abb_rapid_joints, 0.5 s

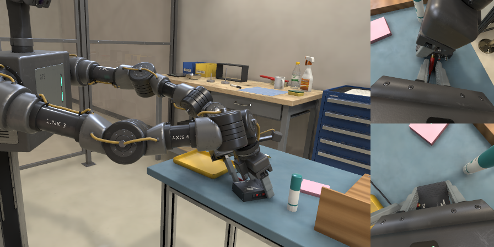R joints 72 8 -10 35 -66 -67 49, 793 -221 21, 43 15 -89, 32 -95 0, 65. L joints 93 -18 -128 30 -19 28 97, 740 -171 24, 35 -60 -72, -93 -32 -18, 19. Torso joints 626. Camera 553 -977 410, 2 96 -27, 100 -1 4
T_ROB_R: MoveAbsJ [72.0,8.1,-9.5,35.2,-66.5,-67.0,48.6], vmax, fine, tool0;
T_ROB_R: g_MoveTo 64.7;
T_ROB_L: MoveAbsJ [92.8,-17.9,-127.8,30.1,-19.2,28.4,96.5], vmax, fine, tool0;
T_ROB_L: g_MoveTo 18.6;
Set_torso [625.9];

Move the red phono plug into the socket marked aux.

T_ROB_R: MoveAbsJ [72.1,8.1,-9.5,34.8,-66.3,-67.0,48.4], vmax, fine, tool0;
T_ROB_R: g_MoveTo 54.8;
T_ROB_L: MoveAbsJ [92.4,-18.2,-128.0,29.3,-19.0,28.5,96.4], vmax, fine, tool0;
T_ROB_L: g_MoveTo 0.0;
